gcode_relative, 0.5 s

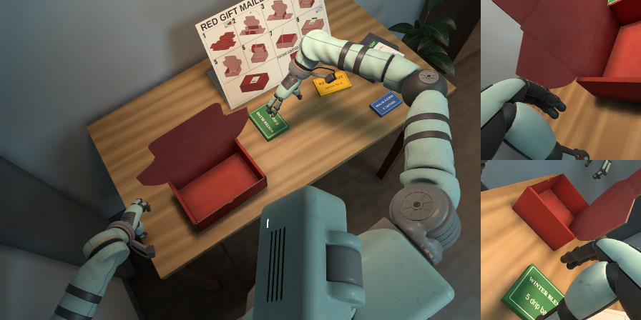R 565 -260 901, 2 1 -100, 1 100 1, 81, tips 13 -11 103, 17 88 104, 4 90 105. L 472 250 925, 6 -3 -100, -86 50 -7, 52, tips 12 -7 104, 17 -71 105, 3 -72 105. Base. Camera 72 79 1811, 41 -13 -90, -52 -84 -12

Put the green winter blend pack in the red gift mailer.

T1 G91 G1 X-5.1 Y-0.6 Z3.1 A0.0 B-0.3 C0.0 S80.6
T2 G91 G1 X-5.2 Y-0.6 Z2.8 A0.0 B-0.3 C0.0 S52.8
M100 (base) 19.0 2.0 0.1
